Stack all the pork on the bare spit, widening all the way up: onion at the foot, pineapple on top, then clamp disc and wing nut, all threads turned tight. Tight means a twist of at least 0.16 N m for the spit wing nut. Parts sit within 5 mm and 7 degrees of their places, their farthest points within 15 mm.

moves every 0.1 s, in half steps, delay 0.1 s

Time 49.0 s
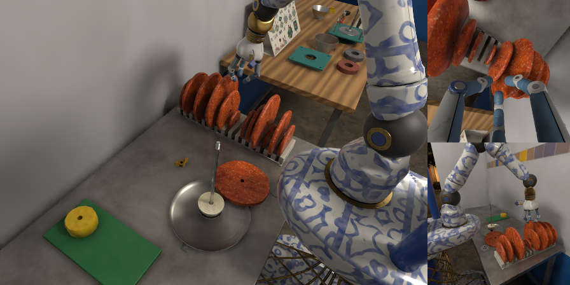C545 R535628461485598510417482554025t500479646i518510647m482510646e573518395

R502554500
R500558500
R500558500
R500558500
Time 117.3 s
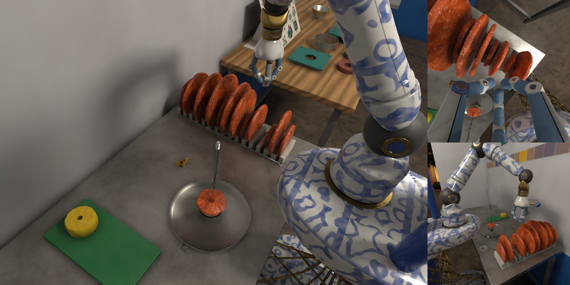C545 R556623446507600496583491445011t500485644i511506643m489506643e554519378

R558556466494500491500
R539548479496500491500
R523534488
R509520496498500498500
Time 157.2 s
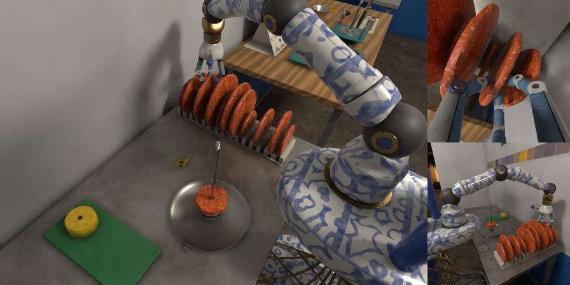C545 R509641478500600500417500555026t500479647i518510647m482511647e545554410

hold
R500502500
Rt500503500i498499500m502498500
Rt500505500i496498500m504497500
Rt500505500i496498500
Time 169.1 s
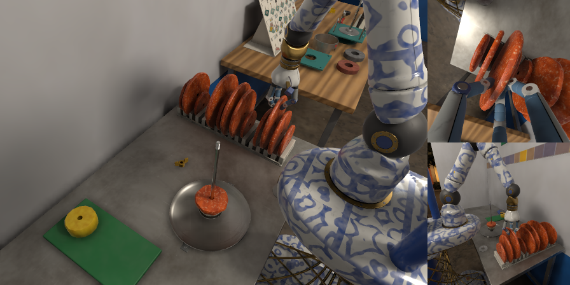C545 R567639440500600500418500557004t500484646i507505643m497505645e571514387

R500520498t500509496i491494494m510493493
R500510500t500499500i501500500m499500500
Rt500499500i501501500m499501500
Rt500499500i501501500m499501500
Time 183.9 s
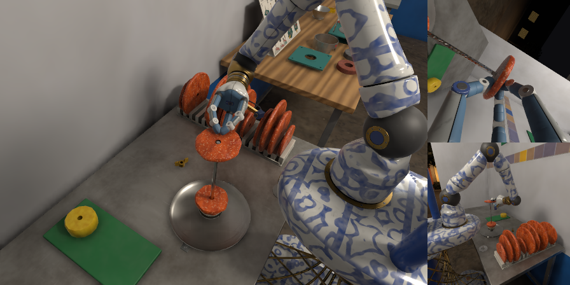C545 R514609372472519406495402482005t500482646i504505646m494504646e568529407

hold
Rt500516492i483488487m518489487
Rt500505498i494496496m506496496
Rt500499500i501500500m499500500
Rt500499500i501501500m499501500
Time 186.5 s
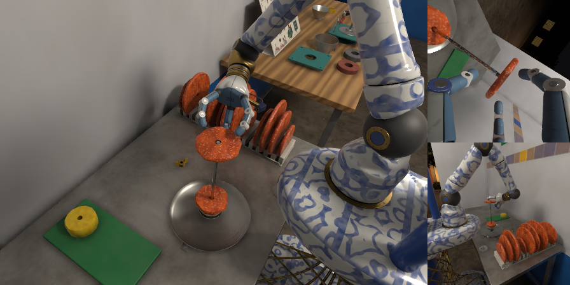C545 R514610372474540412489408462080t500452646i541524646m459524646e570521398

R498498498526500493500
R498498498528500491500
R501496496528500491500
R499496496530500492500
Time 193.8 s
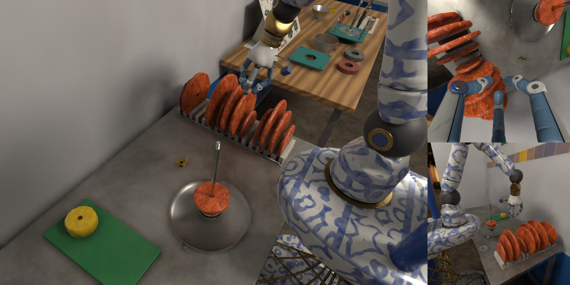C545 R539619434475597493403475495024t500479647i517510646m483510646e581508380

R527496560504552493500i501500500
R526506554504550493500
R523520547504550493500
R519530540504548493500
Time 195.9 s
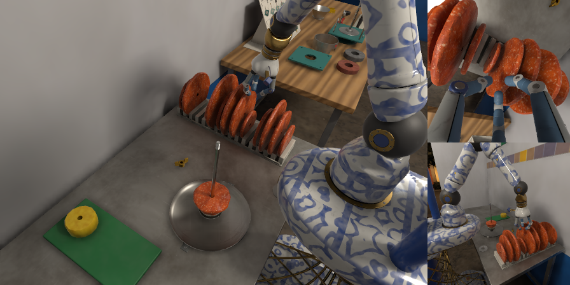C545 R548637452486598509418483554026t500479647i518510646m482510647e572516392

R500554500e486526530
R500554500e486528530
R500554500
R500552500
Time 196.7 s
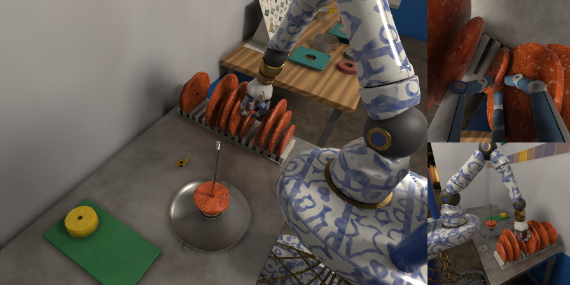C545 R548658452486598510418483554025t500480647i518509646m482510647e568527406

R500516500m501502500
R498510500
Rt500497500i499503500m501503500
hold
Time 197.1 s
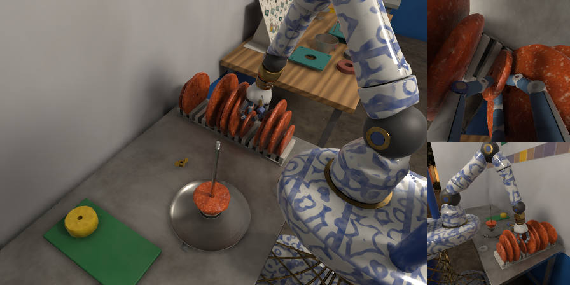C545 R548662452486598510418483554024t500481646i519509647m482509647e568530408

Rt500501501i496500500m503501500
Rt500499501i494499500m505499500
hold
Ri494497500m505498500
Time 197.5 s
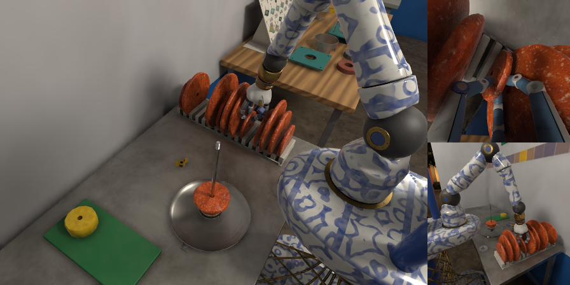C545 R548662452486598510418483554022t500481647i517509647m483509647e568530408

Ri494497500m505498500
Rm505498500
Ri494497499m506498500
Ri494496499m506497500
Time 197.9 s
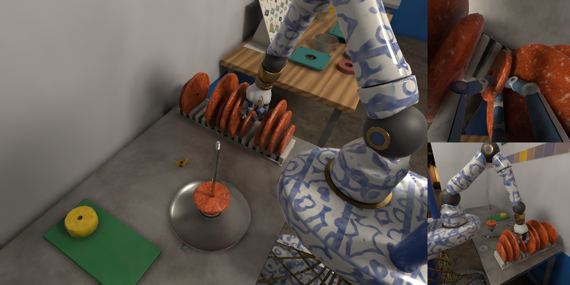C545 R548662452486598510418483554015t500480647i511507648m488507647e568530408

Ri494496499m506497499
Rm506496499
Rt500509496i490494493m510494493
Rt500517492i482489486m518489486
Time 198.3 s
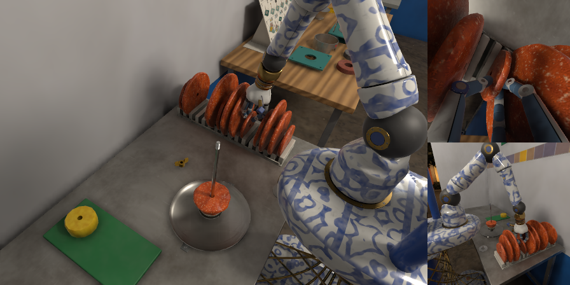C545 R548662452486599510418483554009t500479647i507505648m492505648e568530408

Rt500523488i475485478m524485479
Rt500521489i476486480m523486481
hold
hold
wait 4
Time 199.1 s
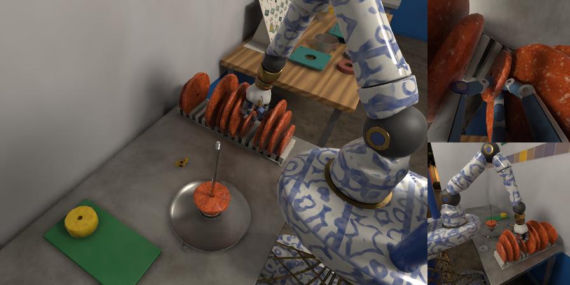C545 R548662452486599510418483554005t500482646i505504646m495504646e568530408

R500492500
R500486500
R500474500
R500464500
R502452500
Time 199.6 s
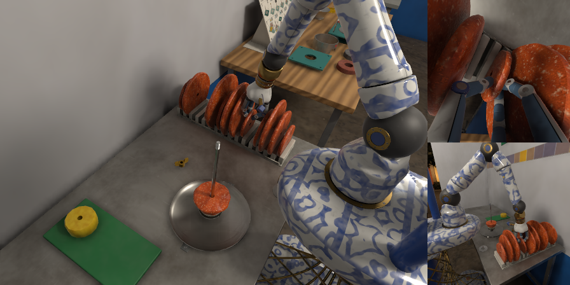C545 R548660452486599510418483554005t500482646i505504646m495504646e568528406

R500440500
R498426498
R495418493
R489406484
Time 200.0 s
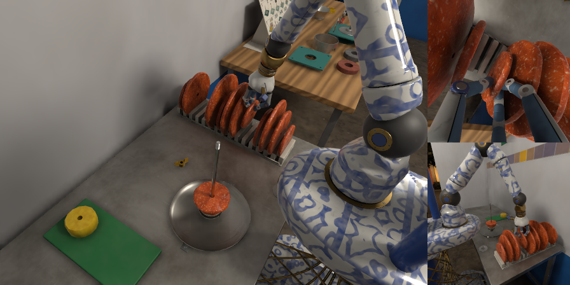C545 R548648452485598510418482554004t500482646i505504646m494504646e570521398

R481396472
R475390460
R470386453498498502500
R466392455496492507500
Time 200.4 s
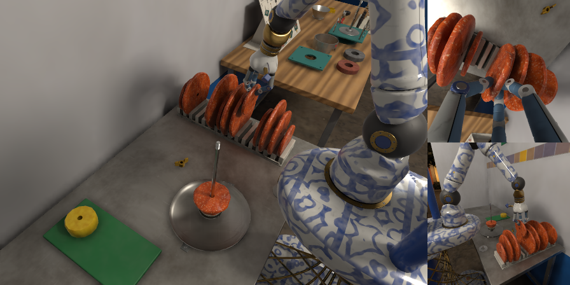C545 R544627447485598510418482554004t500482646i505504646m494503646e574511383

R465404460493486515500
R463420468489478522500
R465430471488472530500
R465436469487468536500
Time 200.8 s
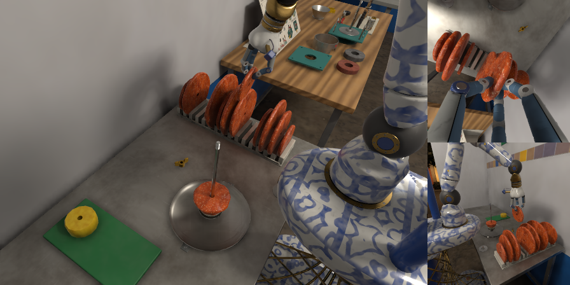C545 R537607438475597504415476547004t500482646i505504646m494503646e583506372

R467440463484466538500
R468442457484466540500
R470446453484466540500
R476452448486464540500
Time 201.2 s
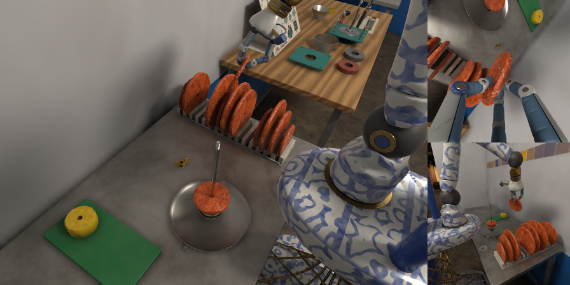C545 R530594430452587487415458531004t500482646i505504646m494503646e588505370

R478458445486464540500
R481466443484466540500
R484474446484466538500
R486482444484466538500
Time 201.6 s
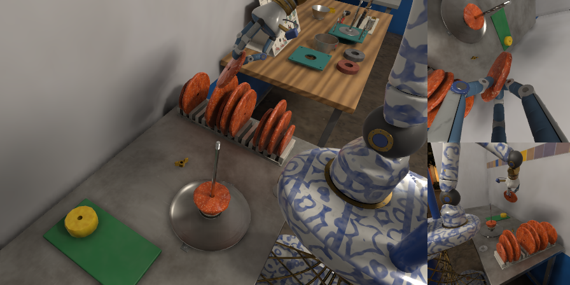C545 R524584418437569466423438516004t500482646i505504646m494503646e589505371

R487488442484466538500
R487494440484466540500
R487500440484466540500
R487506440484466538500
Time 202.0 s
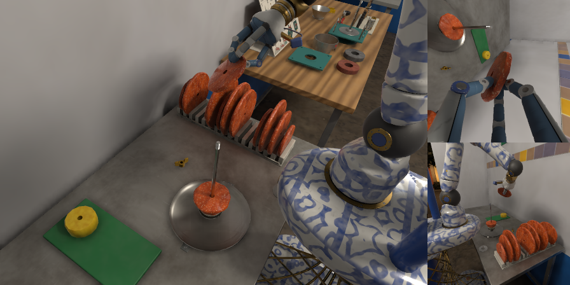C545 R521581405432547444440420506004t500482646i505504646m494503646e586506377

R490514439484466538500e458524547
R490524437486466538500
R488532436487466536500
R488540438485466536500
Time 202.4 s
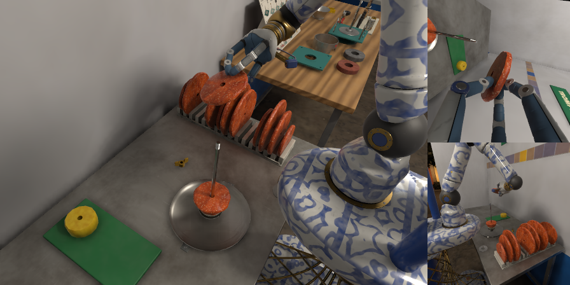C545 R519583392438522424463407502004t500482646i505504646m494503646e578511386

R487548442484466538500
R487558451487468536500e449572574
R488560459487470534500e462580578
R490556467488474528500e474578572
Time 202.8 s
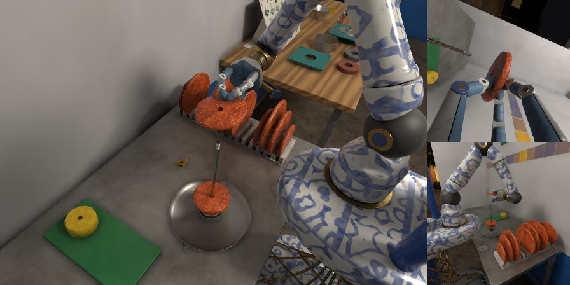C545 R516592379456500410488401506004t500482646i505504646m494503646e567523400

R491546476492480521500e485566556
R495532485497488514500e495544538
R497518493e502524521
R500506500500500502500
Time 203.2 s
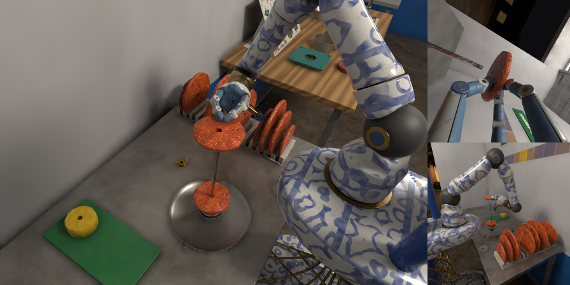C545 R515602373471488405503401512004t500482646i505504646m494503646e563537412

hold
R500500500
hold
hold
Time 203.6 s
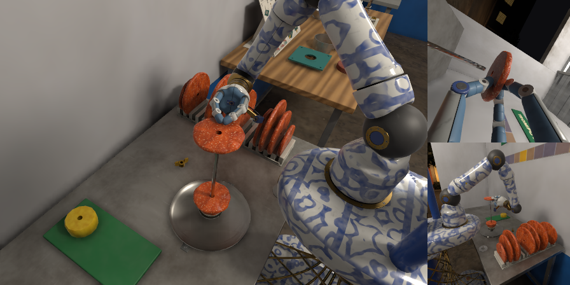C545 R515603373472488405504401512004t500482646i505504646m494503646e564539413

R500498500
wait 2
R500502500
Re510504510
R500506500502500500500
R502508500e514506513
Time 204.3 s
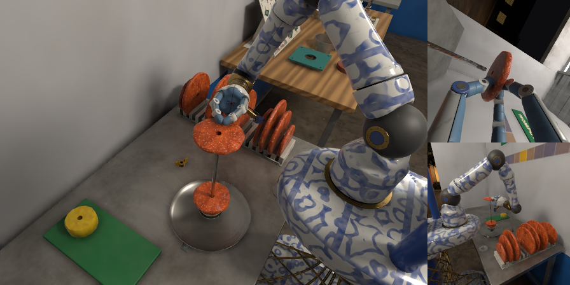C545 R515603373471488405504401512004t500482646i505504646m494503646e564539414

R502510498502500500500e514510513
R500510500502500502500e513510515
R500512500e509512514
R500512500e507512514
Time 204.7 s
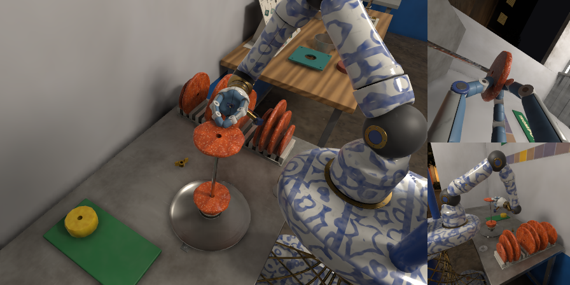C545 R515606373472489405504401510004t500482646i505504646m494503646e567541417

R500508500504500499500e507502505
R500502500509500498500e505488495
R500502498513500494500
R500502498518500493500
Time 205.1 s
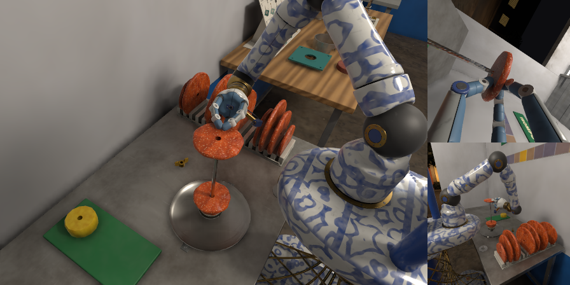C545 R515607373472492404504400507004t500482646i505504646m494503646e568541418

R500502498522500494500
R500502498524500494500
R498504500524500492500
R498506500522500492500t500521489
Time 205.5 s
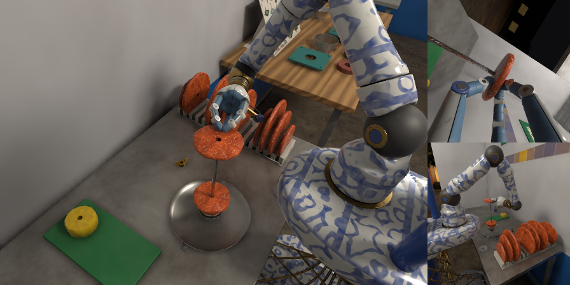C545 R515608373472507404500400493005t500482646i504504646m494503646e569534413

R498506500517500495500
R500504500515500497500
hold
hold
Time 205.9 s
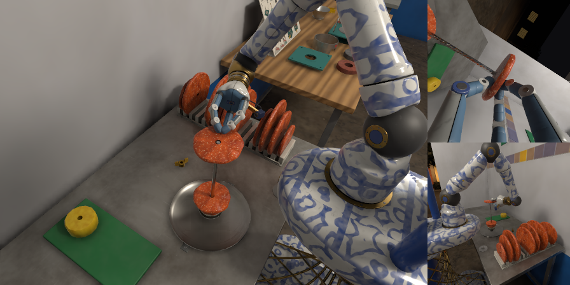C545 R515609373472519406496402481005t500482646i504504646m494504646e570529408

hold
Rt500516492i482489487m518489487
Rt500505498i494496496m506496496
Rt500499500i501500500m499500500
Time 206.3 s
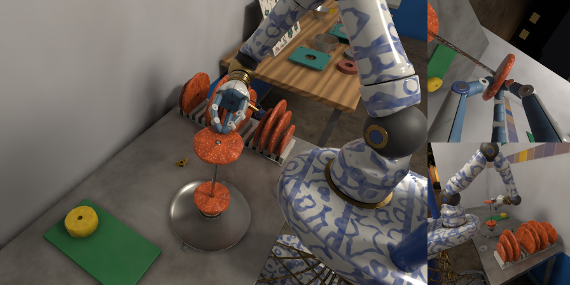C545 R515609372472520406496402480005t500482647i504504646m494504646e570529408

Rt500499500i501501500m499501500
Rt500499500i501501500m499501500
Rt500498499i502501499m499501499
Rt500495500i506503500m494503500
Rt500489499i515507500m486507500
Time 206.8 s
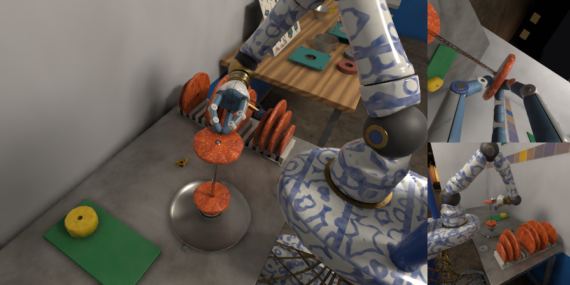C545 R515609373472521406495402480011t500479647i507506646m492506646e570529408

Rt500485500i520510501m482510501
Rt500483500i521511501m480511501
Rt500483500i519510500m481510500
Rt500482500i518510500m482510500
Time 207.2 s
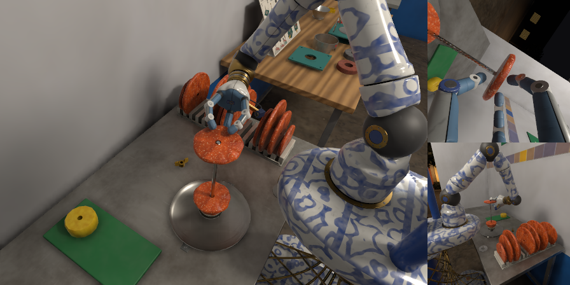C545 R515609373472521406495402479046t500464647i524515647m476514647e570529408

Rt500486500i514508500m485508500
Rt500493500
Rt500499500m495503500
Rt500503500i502501500
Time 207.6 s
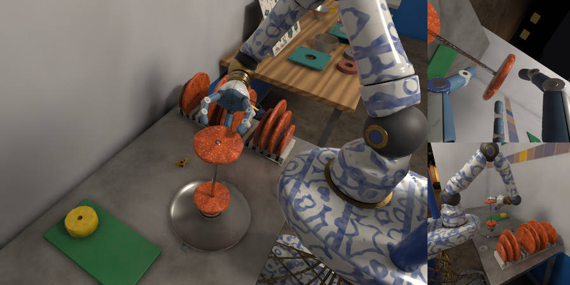C545 R515609373472521406495402479085t500446647i542525647m457524647e570529408

hold
R500502500
hold
R500502502504500499500
R500500502511500496500
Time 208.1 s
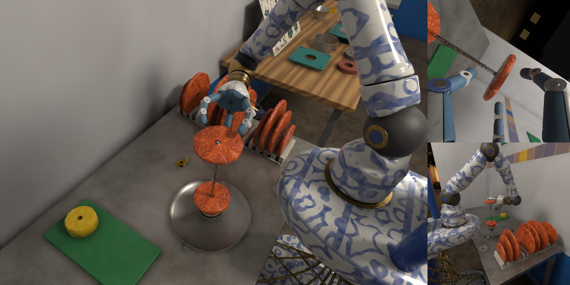C545 R515610373472521406495402480086t500449647i544526647m456525647e570529408

R500500502515500495500
R502498500517500495500
R502498500520500494500
R500498500522500494500
